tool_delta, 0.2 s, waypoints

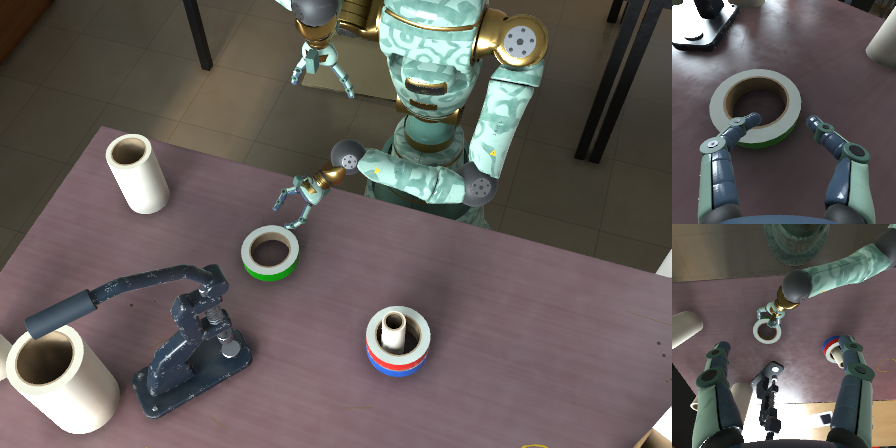R -64 876 843, 0 100 0, 94 0 -34, 83, tips 0 -50 96, 0 49 97. L -159 1163 783, -76 51 -41, -48 0 88, 36, tips 0 24 96, 0 -23 96. Camera 2025, -4 84 55, 100 5 0

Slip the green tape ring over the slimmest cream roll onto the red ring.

R500500500500500500500 L507450521512500494499t500499500i500500500
